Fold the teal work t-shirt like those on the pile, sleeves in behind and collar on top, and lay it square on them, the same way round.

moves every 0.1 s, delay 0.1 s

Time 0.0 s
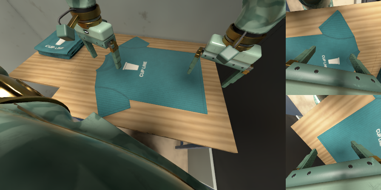C560 R556569308500600499413500550110e603508253 L465564325500600500414500551110e401486301 E531560

hold
E510497
E534490
E567480
E599471
E621464
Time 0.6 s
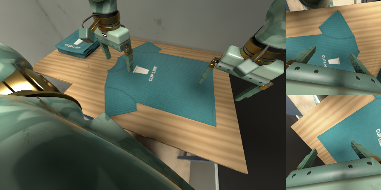C556 R572570292500600499427500569110e604509227 L487565329500600500428500569110e419487321 E544556

E629462
E620465
E595472
E559483
hold
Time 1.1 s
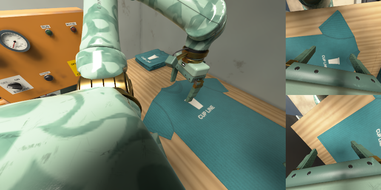C546 R592573243500600499475500597110e585512171 L541568320500600500476500597110e478490349 E576546

hold
hold
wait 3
E499498
E486484
E462458
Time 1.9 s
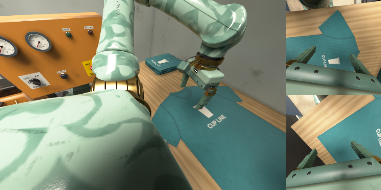C545 R593573237500600499481500598110e581512165 L546569317500600500482500598110e486490350 E580545

E440433
E433425
E447441
hold
hold
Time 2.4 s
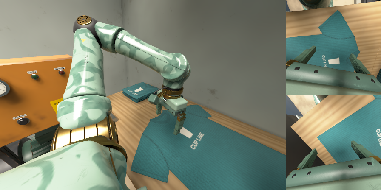C527 R588580260500600499454500589110e597519188 L520575324500600500455500589110e453497339 E564527

hold
hold
hold
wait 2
E492501
E473506
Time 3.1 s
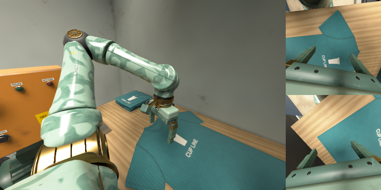C525 R587581262500600499452500588110e598519191 L517576324500600500453500588110e450498337 E562525

E444513
E413520
E385526
E363531
E348535
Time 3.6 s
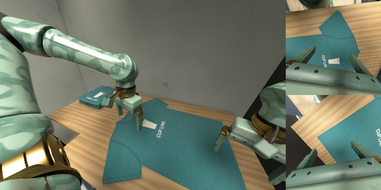C530 R566579294500600499421500562110e605517232 L478574323500600500422500563110e411496309 E539530

E342537
E345536
E357533
E377528
E404522
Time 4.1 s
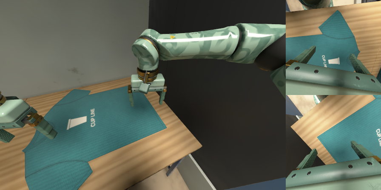C542 R491574322501600500403500477110e563513314 L413570272500600500402500478110e382491211 E488542

E437514
hold
hold
hold
hold
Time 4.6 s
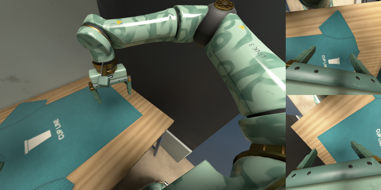C545 R472573319501600500410500457110e544512326 L406569253500600500409500458110e389490186 E475545

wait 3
E508504
E532513
E562525
E584534
E585534
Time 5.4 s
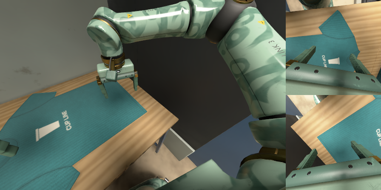C549 R486572323501600500404500471110e558511318 L411567268500600500404500473110e383489205 E484549

E564526
hold
hold
hold
hold
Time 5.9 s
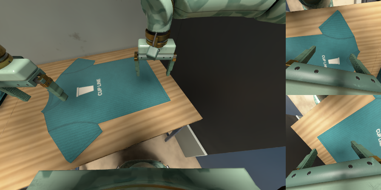C555 R511570325500600500400500498110e579509301 L424566292500600500400500499110e381487239 E500555

hold
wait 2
B501500502
B505502508
R500500500 L500500500 B509504516
B513505523
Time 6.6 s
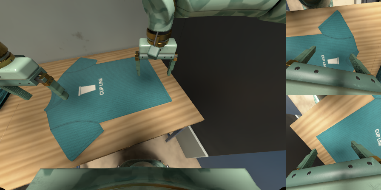C555 R511570325500600500400500498110e580509300 L424565293500600500400500500110e381487240 E500555

B516506529
B519508534
B522509538
B523509541
B523510541
